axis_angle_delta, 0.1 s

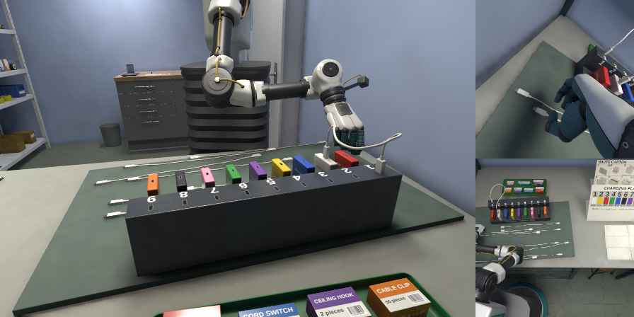R 368 -489 61, 8 2 -100, 30 -95 0, 8, tips 17 31 107, 18 63 108, 6 43 74, -10 40 66, -22 39 60. Base. Camera 157 -1219 347, -12 91 -39, 99 12 -2

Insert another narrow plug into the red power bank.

position: 0.1 0.0 -1.2; rotation: 0.36 -0.93 0.06 8.6; gripper: 0.8; thumb: 0.0 0.0 0.0; index: 0.0 0.0 0.1; middle: 0.0 0.0 0.0; ring: 0.0 0.0 0.0; little: 0.0 0.0 0.0
base: 0.0 0.0 0.0
